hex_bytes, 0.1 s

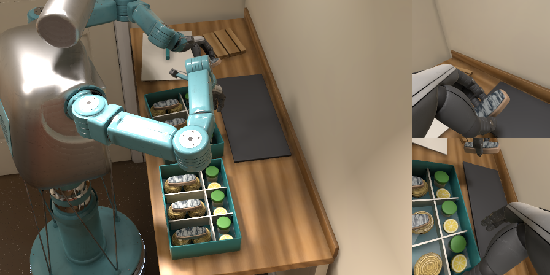R 3 1241 1327, -15 96 -22, 59 26 76, 96, tips 15 -11 123, 21 105 125, 4 104 125. L 14 1221 1554, 54 81 -22, -34 -2 -94, 26, tips 15 -25 124, 21 -67 125, 4 -66 125. Base. Camera 1386, 0 71 70, 100 0 0

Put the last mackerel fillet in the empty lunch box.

80B7DB82876F7D46FE00B8008008008008008008008008007C68037EA86A759767E23800800800800800800800800800800800800
